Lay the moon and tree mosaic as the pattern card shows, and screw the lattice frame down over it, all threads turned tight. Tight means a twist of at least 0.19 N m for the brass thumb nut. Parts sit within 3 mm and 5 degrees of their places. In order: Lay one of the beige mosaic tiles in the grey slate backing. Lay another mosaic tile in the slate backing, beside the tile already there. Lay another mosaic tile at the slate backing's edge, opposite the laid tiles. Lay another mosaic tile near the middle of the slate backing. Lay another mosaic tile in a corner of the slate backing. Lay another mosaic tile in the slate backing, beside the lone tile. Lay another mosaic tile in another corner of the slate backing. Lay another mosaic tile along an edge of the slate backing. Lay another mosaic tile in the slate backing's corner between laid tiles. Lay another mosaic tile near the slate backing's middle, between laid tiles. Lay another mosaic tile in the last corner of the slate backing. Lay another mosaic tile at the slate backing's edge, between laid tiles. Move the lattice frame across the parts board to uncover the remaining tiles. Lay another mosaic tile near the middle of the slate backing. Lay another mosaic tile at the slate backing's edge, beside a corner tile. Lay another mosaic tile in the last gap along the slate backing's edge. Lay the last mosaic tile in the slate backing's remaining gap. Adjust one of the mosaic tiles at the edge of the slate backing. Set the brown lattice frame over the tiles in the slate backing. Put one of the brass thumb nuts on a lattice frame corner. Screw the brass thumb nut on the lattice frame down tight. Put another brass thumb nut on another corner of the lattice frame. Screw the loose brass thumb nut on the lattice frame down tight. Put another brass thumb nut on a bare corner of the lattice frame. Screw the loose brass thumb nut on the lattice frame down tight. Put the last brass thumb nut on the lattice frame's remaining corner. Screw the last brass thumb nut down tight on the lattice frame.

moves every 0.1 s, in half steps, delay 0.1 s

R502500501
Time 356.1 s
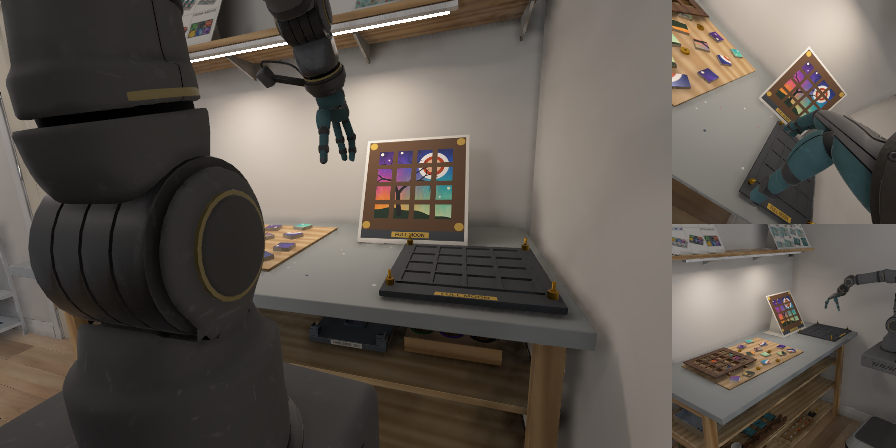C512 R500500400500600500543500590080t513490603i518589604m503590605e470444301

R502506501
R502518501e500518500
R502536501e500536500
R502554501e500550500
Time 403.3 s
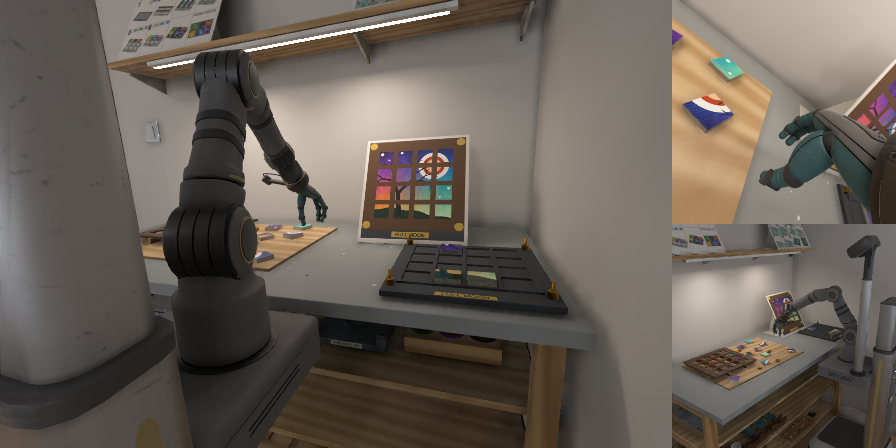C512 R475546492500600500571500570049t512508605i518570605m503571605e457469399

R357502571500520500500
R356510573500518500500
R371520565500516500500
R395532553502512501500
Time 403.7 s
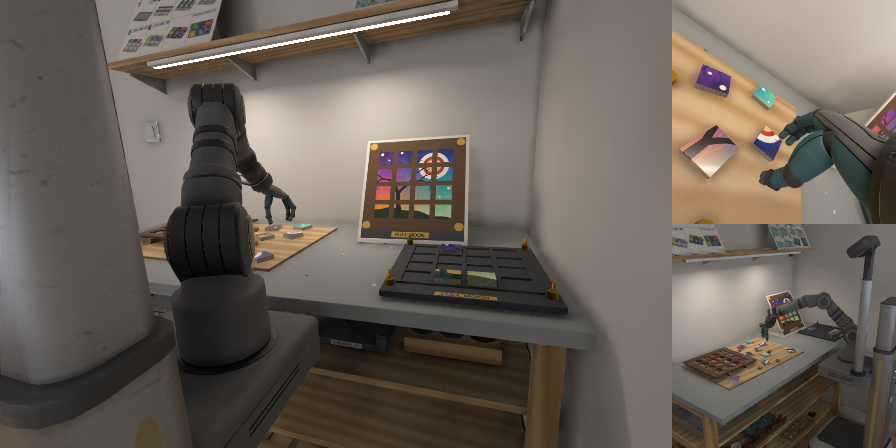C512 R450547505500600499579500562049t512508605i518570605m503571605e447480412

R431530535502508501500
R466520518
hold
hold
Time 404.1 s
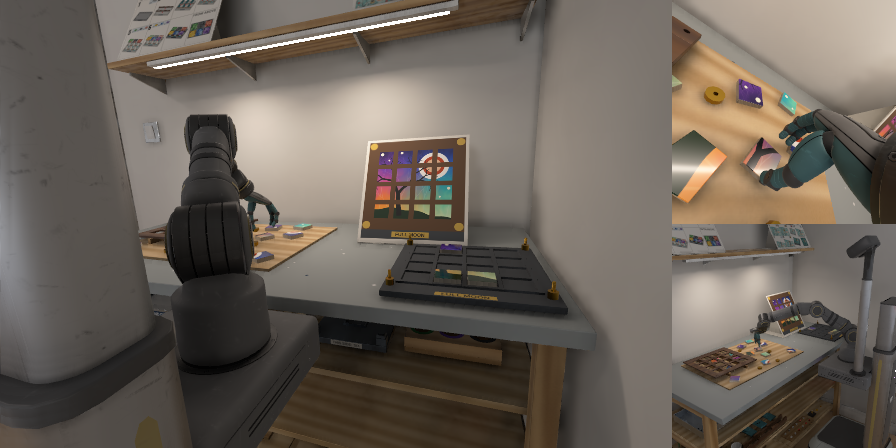C512 R441551509500600500581500559049t512508605i518570605m503571605e442488417

hold
hold
hold
R504498499
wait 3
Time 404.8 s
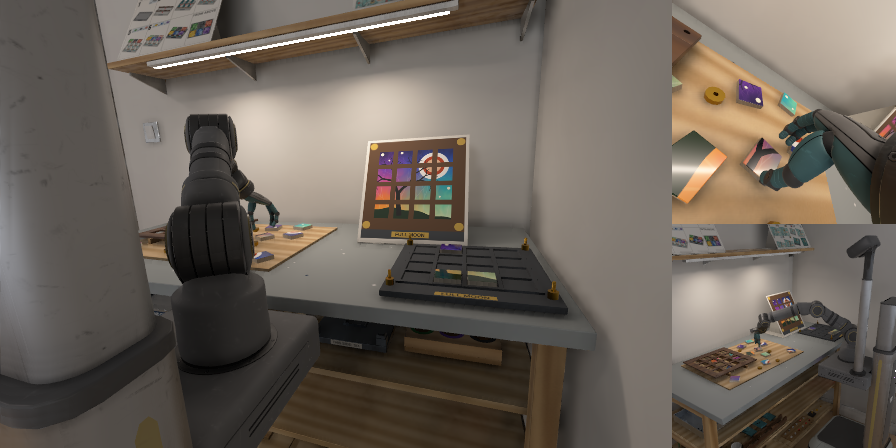C512 R442551509500600500581500559049t512508605i518570605m503571605e442488417

R501514498500502500500t500497500i499503500m500503500
R501528498t500496500i499504500m500504500
R501540498
R501538498i500502500
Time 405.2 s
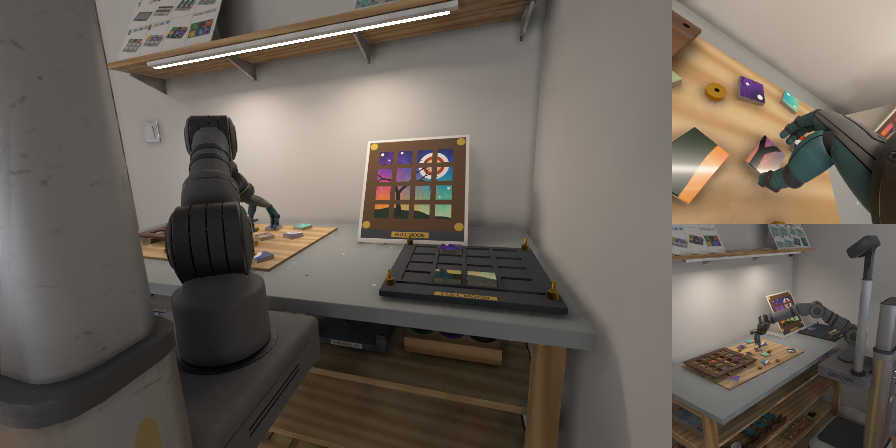C512 R442555509500600500581500558056t512505605i517573605m503574605e442489418

R501526498
hold
hold
hold
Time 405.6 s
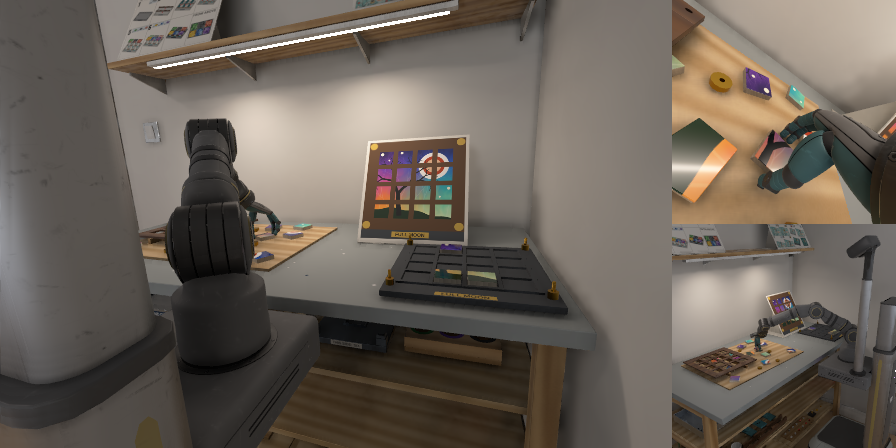C512 R441559509500600500581500558056t512505605i517574605m503574605e441490418

Rt500502500i500496500m500497500
Rt500505500i500494500m500495500
Ri500494500
Rt500504500i500495500m500495500
Rt500504500i500495500m500495500
Rt500504500i500498500m500495500
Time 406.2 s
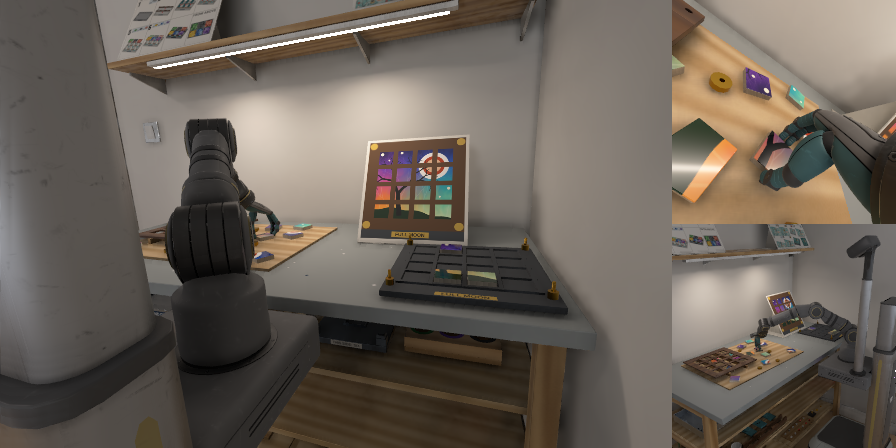C512 R441559509500600500581500558047t513509605i517568605m503568605e441490418

Rt500499500i501500500m501500500
Rt500505500i500497500m500499500
Rt501510499i500494499m500498499
Rt501513498i499492499m500496499
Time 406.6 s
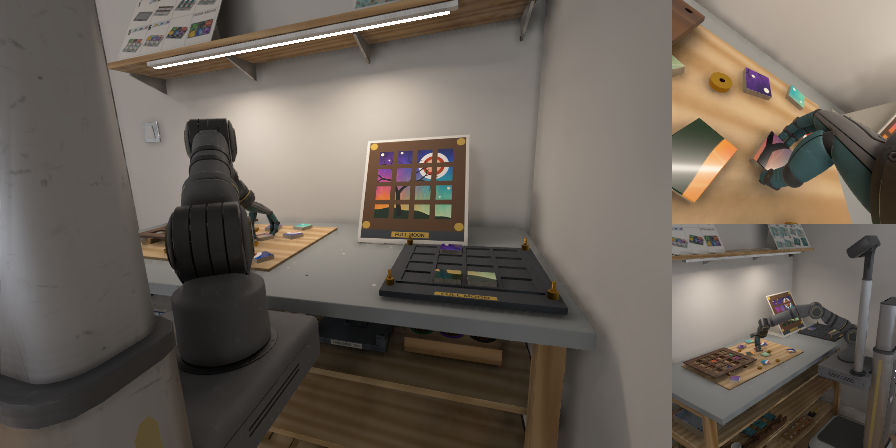C512 R441559509500600500581500558044t513510605i518566605m503567605e441490418

R502496499
R502476499t501513498i500491499m500495499
R507452498
R531430494500498500500
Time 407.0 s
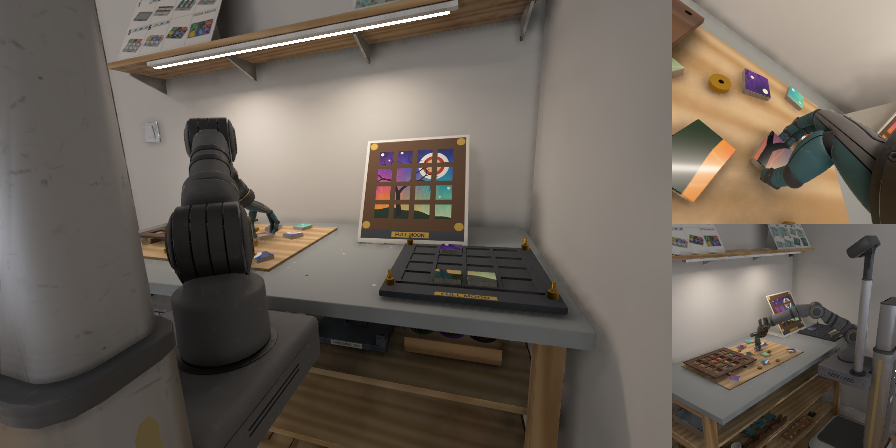C512 R442555509500600500581500558043t513511604i518566605m503567605e442489418

R564424486500494500500
R604444474500488500500
R632470463500486500500
R645490452498484499500
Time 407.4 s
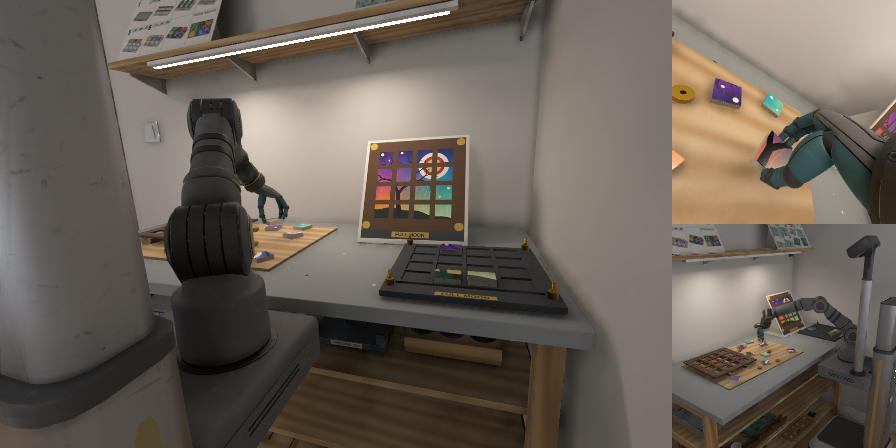C512 R460545504500600500577500564043t513510604i518566605m503567605e449479411

R649496445500484500500
R647498438500484500500
R645498431500484500500
R640500426498484501500
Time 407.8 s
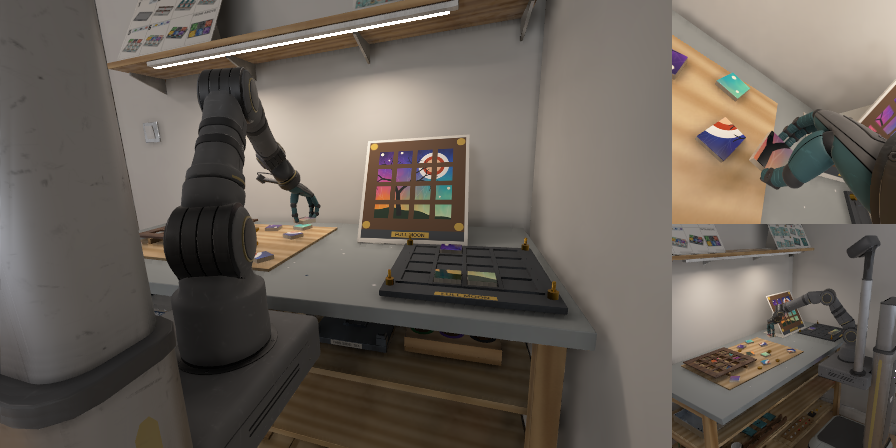C512 R482545495500600500571500570043t513510604i518566605m503567605e458470401

R638500419498484501500
R635500414500484500500
R630498409500484500500
R625498403500484500500
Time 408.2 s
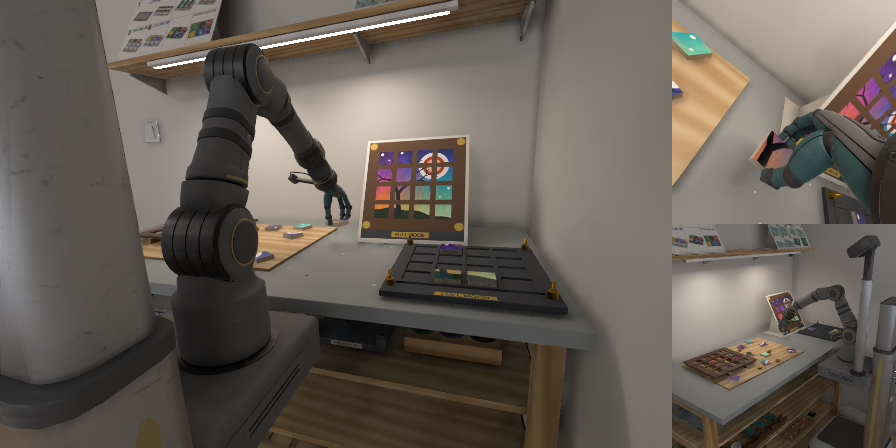C512 R508545477500600500563500578043t513510604i518566605m503567605e466466391

R623498398500484500500
R618500393500484500500
R613500387498484499500
R608500382498482499500
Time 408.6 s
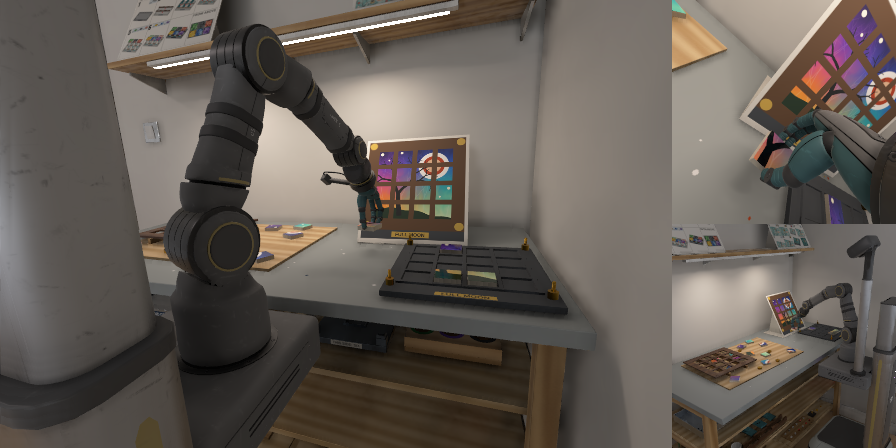C512 R526545461499600500556500583043t513510604i518566605m503567605e472464381

R603498379498482499500
R598500373500482500500e535502445
R593500370500482500500
R588508366500482500500
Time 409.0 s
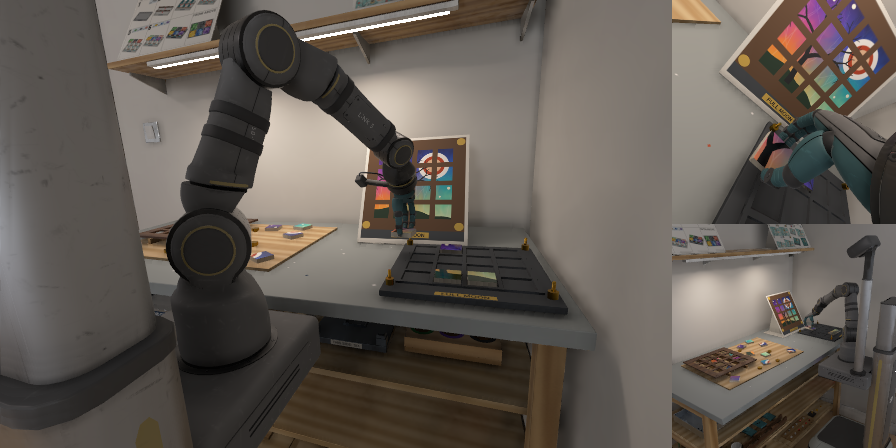C512 R543545439500600500547500588043t513510604i518566605m503567605e478464371

R579514366500482500500
R564526385500484500500
R545532409500488500500
R527526447
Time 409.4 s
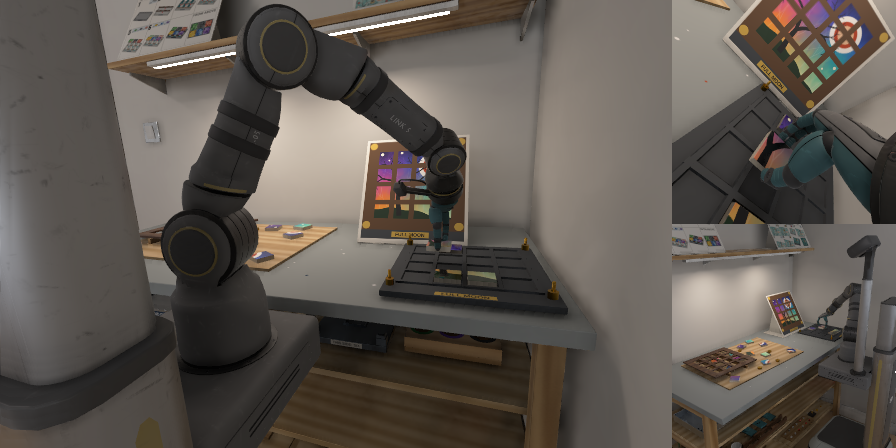C512 R555549418499600500538500593043t513510604i518566605m503567605e484467364

R511514476498496499500
hold
R500500500
hold
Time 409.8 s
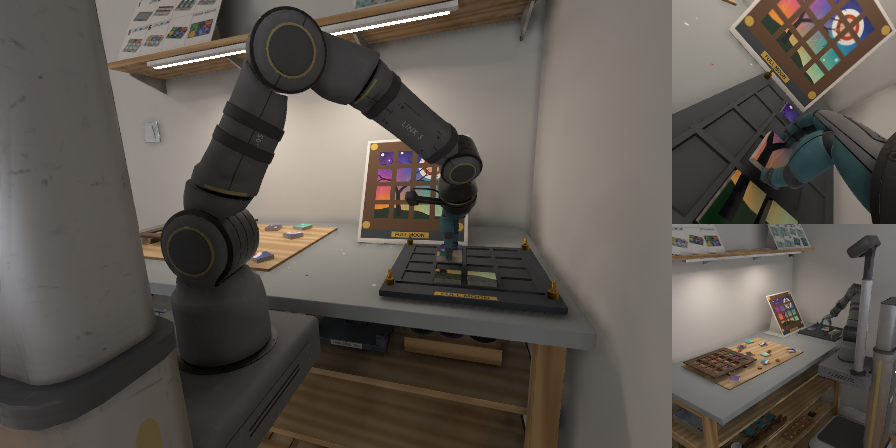C512 R556551414500600500536500593043t513510604i518566605m503567605e486467363

hold
hold
R499500502
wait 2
R499514504500504500500
R498528506501508498500
R498534506
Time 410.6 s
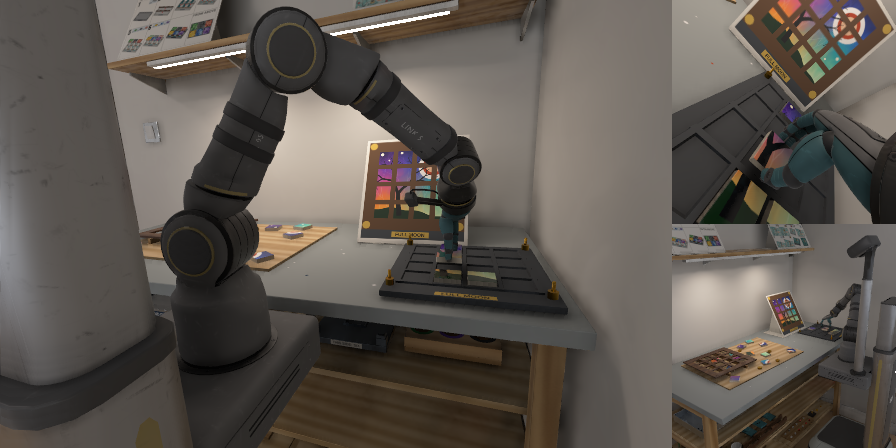C512 R556553415500600500538500592043t513510604i518566605m503567605e486468363

R499528504
R499518502
Rt500513499
hold
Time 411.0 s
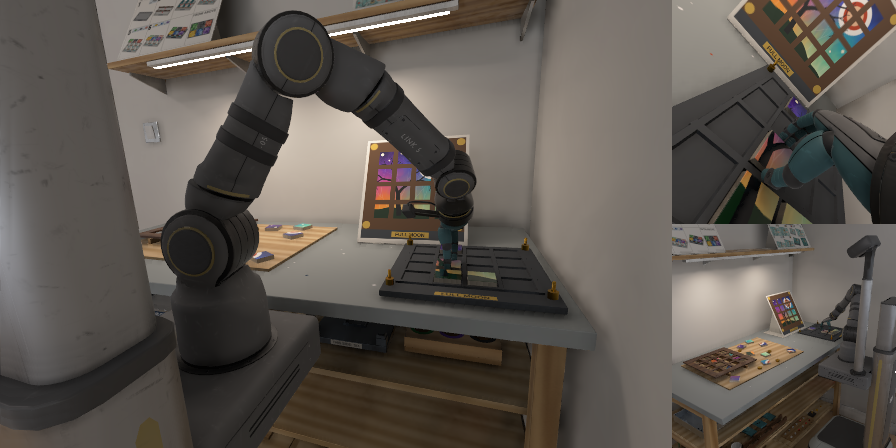C512 R556557415500600500539500592043t512510604i518566605m503567605e488468362

hold
Rt501510499i499494499m500496499
Rt500503500i500498500m500499500
Rt500499500i500501500m500501500
R502500501t500499500i500501500m500501500
Rt500498500i500502500m500502500
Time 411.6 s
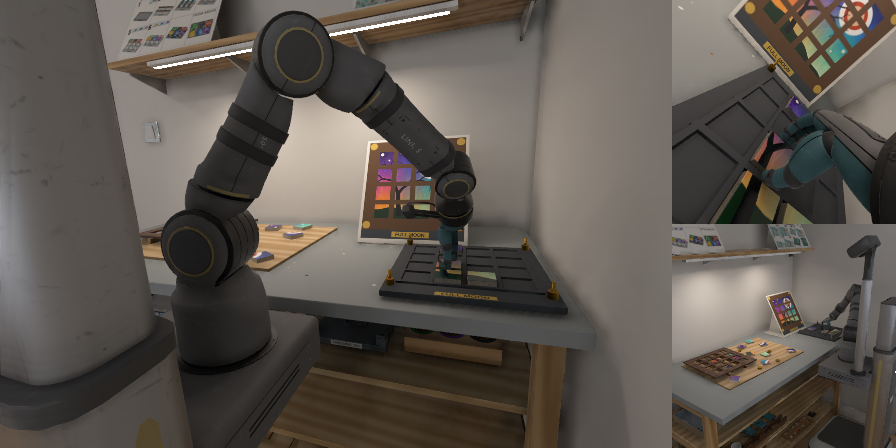C512 R556557415501600500539500592046t511509604i518567605m503568605e488468362

Rm500502500
Rt500498500
Ri500501500
hold
R500496500t500497500
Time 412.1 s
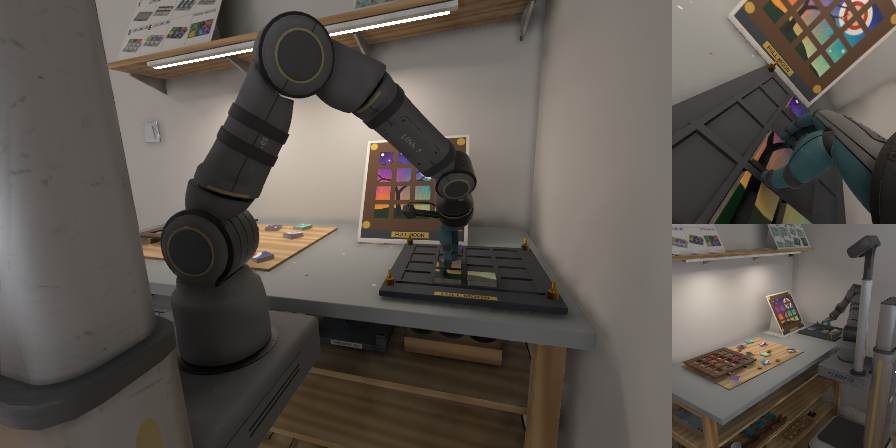C512 R556557415501600500539500592048t512509604i518569605m503570605e488469362

R500490500
R500472500
R497454503
R479444523502492501500
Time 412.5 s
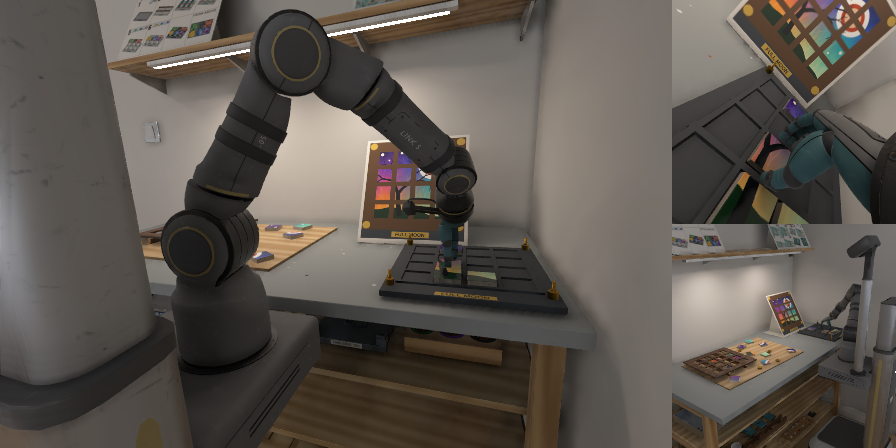C512 R556553415501600500539500592050t512506604i518569605m503570605e486467363

R458448547502482501500t501501500i500501500
R429466578499470502500t501502500
R405484599499462502500
R390496607500458500500
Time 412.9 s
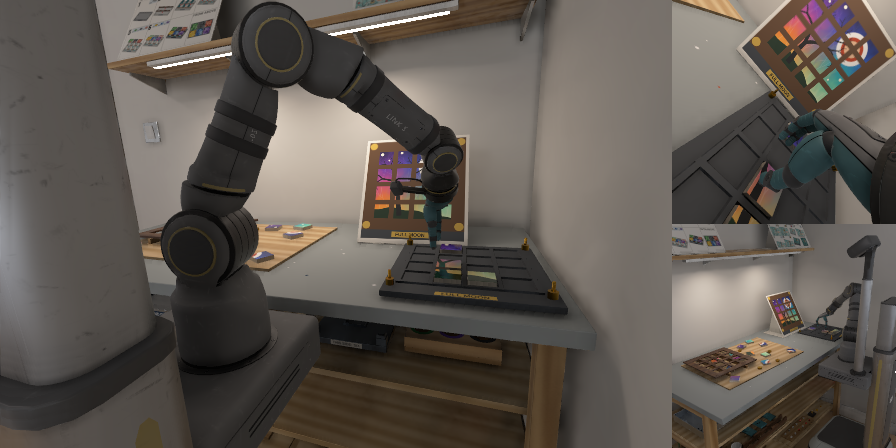C512 R543546429500600500522500598050t512508604i518570605m503570605e481465366

R384500608500458500500
R381500605500458500500
R377500602499458502500
R375500597500458500500
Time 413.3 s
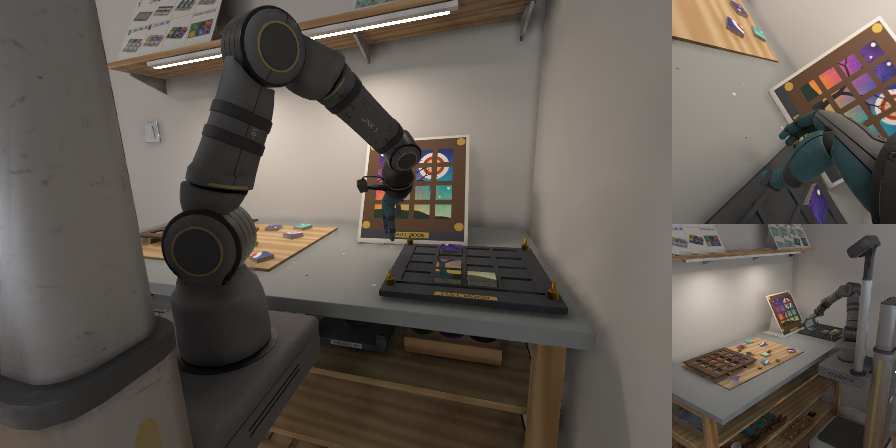C512 R525546446500600500500500600049t512508604i518570605m503570605e478464371

R372500592500458500500
R369500587502458501500
R366500584501460502500
R365500580501460502500e512510532
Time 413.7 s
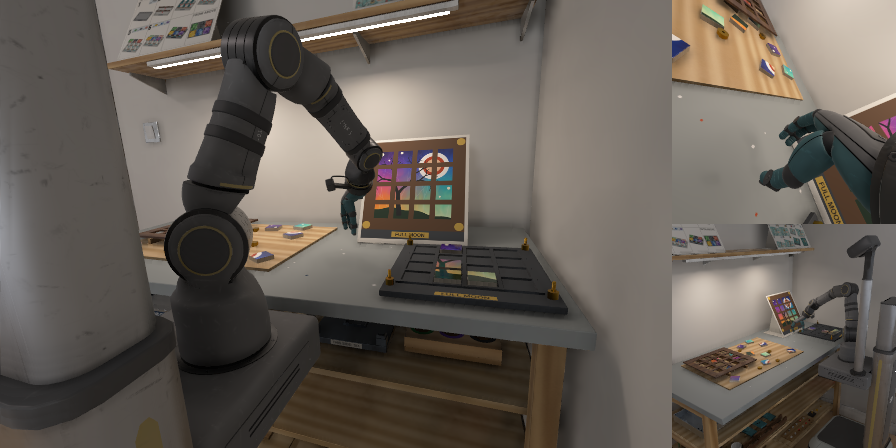C512 R502546462500600500474500597049t512508604i518570605m503570605e478465376

R361498577500460500500e512514539
R359498570500460500500
R356498567500460500500
R355500561502460501500
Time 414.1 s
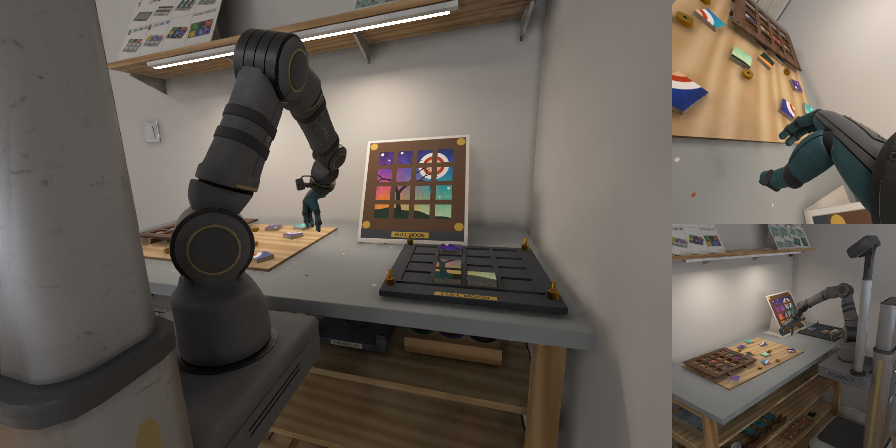C512 R477546475501600500452501588049t512508604i518570605m503570605e479467383

R354500558502458501500
R352500551502458501500
R351500547500460500500
R348506542500460500500
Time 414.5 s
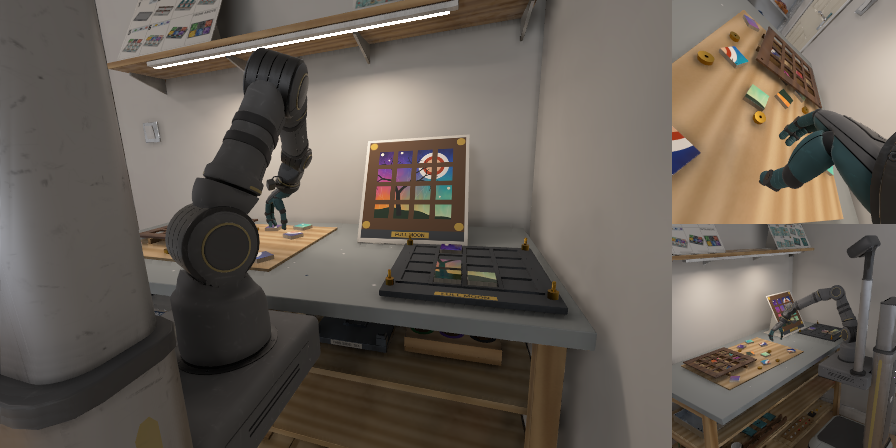C512 R451546485501600500431501573049t512508604i518570605m503570605e478471395

R351514537501462502500
R372526528501466502500
R404532518501474502500
R444526510502484501500
